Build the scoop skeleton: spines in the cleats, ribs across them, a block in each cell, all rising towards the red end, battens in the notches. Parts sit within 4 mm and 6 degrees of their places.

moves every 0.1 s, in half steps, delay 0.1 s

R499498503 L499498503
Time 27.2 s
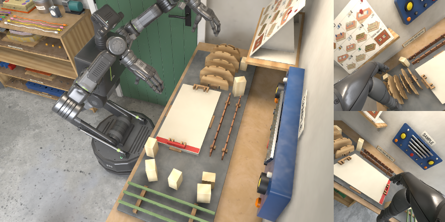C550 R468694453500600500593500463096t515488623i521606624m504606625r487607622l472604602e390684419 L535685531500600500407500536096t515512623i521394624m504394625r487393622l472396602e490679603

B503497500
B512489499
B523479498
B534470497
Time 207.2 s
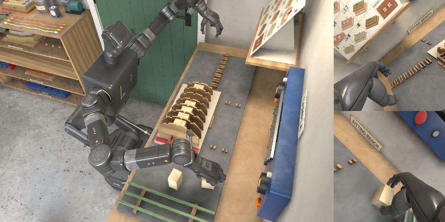C550 R525746368500600500598500481061t515508625i524584626m506584626r490540566l479539560e424715376 L546706560500600504408498538062t515492624i524415626m507415626r490460566l479461559e489705619

Rt499500500i500500499m500499500r500500501l501500500
Rt500504500i500497500m500497500r500500499l500500499
Rt500501500r500500501l500500501
Rt500504500i500495500m500495500
Rt500504500i500495500m500495500
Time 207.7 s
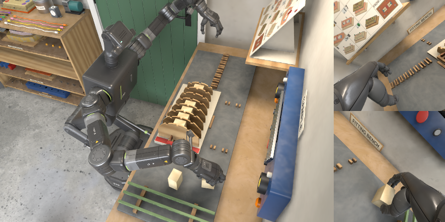C550 R525747368500600500598500481055t515512625i523582625m506581625r490540566l479539559e424715376 L546707560500600504408498538062t515492624i524415626m507415626r490460566l479461559e489705619

Rt500504500i500495500m500495500
Rt500499500i500495500m500499500l500500499
Rt500503500i500499500m500499500r500500499
Rt500508499i500498500m500497499r500500498l500500498
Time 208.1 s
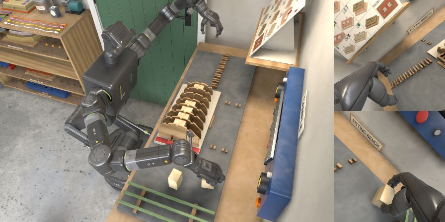C550 R525746368500600500598500481050t515512625i524577626m506578626r490540567l478539560e424715376 L546707560500600504408498538062t515492624i524415626m507415626r490460566l479461559e489705619

Rt501514498i500497499m500495498r500500497l501500497
Rt501512498i500496499m500494498r500500497
Rt501512498i499493499m500492498r500500497l501501497
Rm500492499r500500497
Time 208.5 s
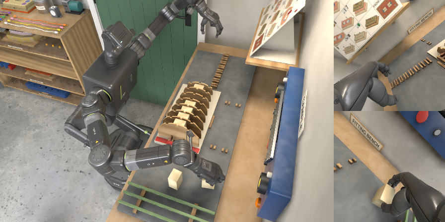C550 R525747368500600500598500481047t515515624i524578625m506577625r490540563l479539557e424715376 L546707560500600504408498538062t515492624i524415626m507415626r490460566l479461559e489705619

R496494501r500500497l501501498
R496476506m500494499r500500497l500500498
R497452514
R496432538499502498500r500501497l500500498
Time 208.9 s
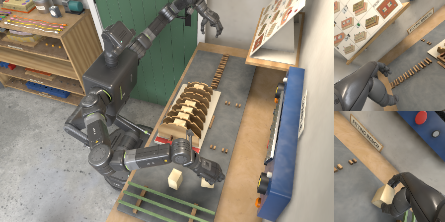C550 R524744369500600500598500481047t515514624i523577625m506577625r490540560l479540554e424715376 L546707560500600504408498538062t515492624i524415626m507415626r490460566l479461559e489705619

R495422562499504498500
R493418580499504498500
R495420584499504498500r499501499l500501499
R494420587499504498500e517454517
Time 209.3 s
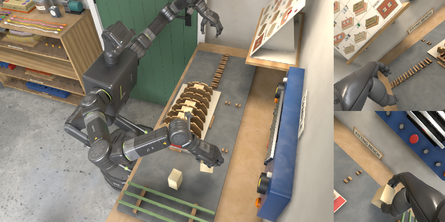C550 R524729381501600499598498478047t515514624i523577625m506577625r490541557l479540552e426709377 L546707560500600504408498538062t515492624i524415626m507415626r490460566l479461559e489705619

R494420587499504498500
R493424591501504497500r500501499l500501499
R493432595500504496500
R491450601499504496500
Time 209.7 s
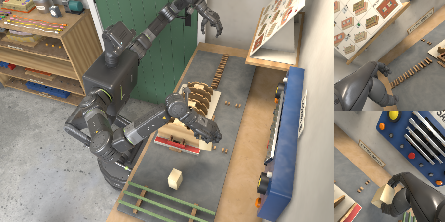C550 R523715398503600499597497475047t515514624i523577625m506577625r490542556l478542551e430701381 L546707560500600504408498538062t515492624i524415626m507415626r490460566l479461559e490705619

R489470608499504496500e526464526
R492486613499504498500
R490492616501504497500
R490498616501506497500
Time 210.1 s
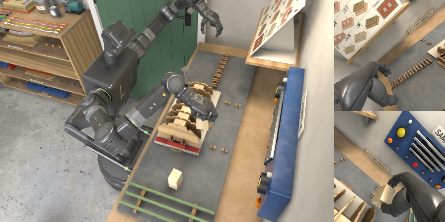C550 R522709420505600498596494473047t515514624i523577625m506577625r490542556l478542551e435694386 L546706560500600504408498538062t515492624i524415626m507415626r490460566l479461559e489705619

R492498615500506496500
R492498615499504496500e542466550
R490500616499504496500
R490504614500504496500
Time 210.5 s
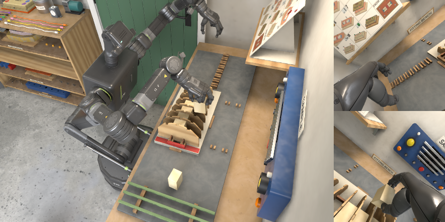C550 R522709443508600497595492469047t515514624i523577625m506577625r490542556l478542551e443689394 L547707560500600504408498538062t515492624i524415626m507415626r490460566l479461559e489705619

R490508614500506496500
R489510612
R490512614499504498500
R492514609500504496500e542476582
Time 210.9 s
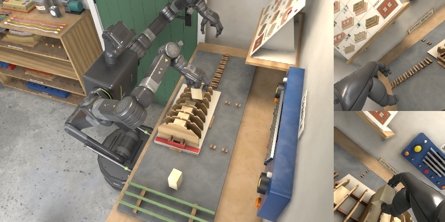C550 R521711466510599496594490466047t515514624i523577625m506577625r490542556l478542551e453684406 L546707560500600504408498538062t515492624i524415626m507415626r490460566l479461559e490705619

R493518600500506496500
R493524569
R493532537
R496524510
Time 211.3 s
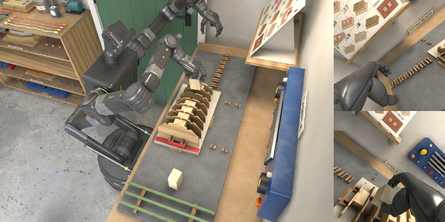C550 R520716483512599496592487463047t515514624i523577625m506577625r490542556l478542551e460680420 L546707560500600504408498538062t515492624i524415626m507415626r490460566l479461559e490705619

hold
hold
hold
hold
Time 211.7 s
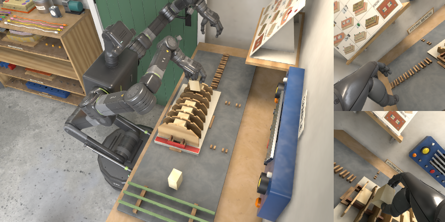C550 R520718484512599496592488463047t515514624i523577625m506577625r490542556l478542551e461682421 L546707560500600504408498538062t515492624i524415626m507415626r490460566l479461559e490705619

hold
R499508496497500499500
R498516494t500512499i500495500r500501500
R495516493497500499500
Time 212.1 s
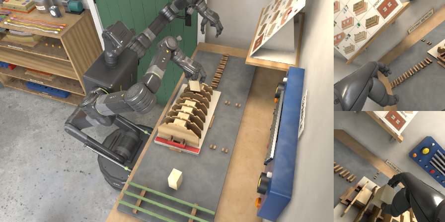C550 R520719484512599495592487463047t515515624i523577625m506577625r490542556l478542551e461682421 L546707560500600504408498538062t515492624i524415626m507415626r490460566l479461559e490705619

R492508490
R493506492
R496512495
R498522501
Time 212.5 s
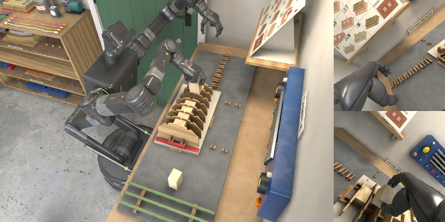C550 R519722483512599494592486464047t515514624i524577626m506577625r490543556l478542551e461683420 L546707560500600504408498538062t515492624i524415626m507415626r490460566l479461559e490705619

R501530502
R499534503
R498532501
R496526500
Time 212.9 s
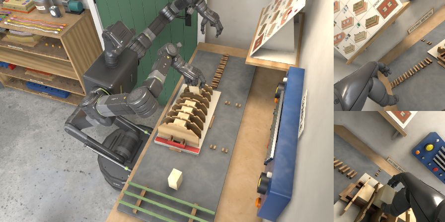C550 R520728483512599494592487464047t515514624i524577626m506577625r490543556l478542551e463685420 L547707560500600504408498538062t515492624i524415626m507415626r490460566l479461559e490705619

R496520500
R492512501
R490506502
R490506502e500496504
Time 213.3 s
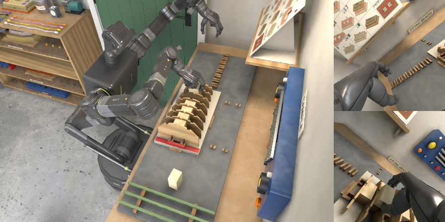C550 R519732483512599494592487464047t515514624i524577626m506577625r490543556l478542551e464688419 L546707560500600504408498538062t515492624i524415626m507415626r490460566l479461559e490705619

R496510500
R503518497503500507500
R509526494506500515500
R510532494507500517500
